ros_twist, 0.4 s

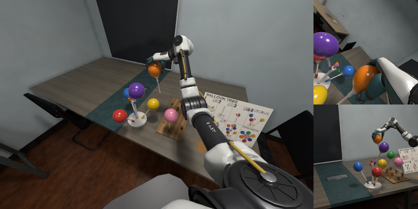R 660 -293 443, 33 19 -92, 56 75 36, 81, tips 15 -1 125, 20 95 125, 4 96 125, -13 93 121, -27 92 108. Base. Camera 75 -40 750, 65 -30 -69, -42 -91 0

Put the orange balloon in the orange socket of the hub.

twist: {linear: {x: 0.088, y: 0.204, z: 0.073}, angular: {x: -0.25, y: 0.06, z: 0.02}}
gripper: {position: 0.066}
thumb: {thumb_x: 0.000, thumb_y: 0.000, thumb_z: 0.000}
index: {index_x: 0.000, index_y: 0.000, index_z: 0.000}
middle: {middle_x: 0.000, middle_y: 0.000, middle_z: 0.000}
ring: {ring_x: 0.000, ring_y: 0.000, ring_z: 0.000}
little: {little_x: 0.000, little_y: 0.000, little_z: 0.000}
cmd_vel: {linear: {x: 0.000, y: 0.000}, angular: {z: 0.000}}
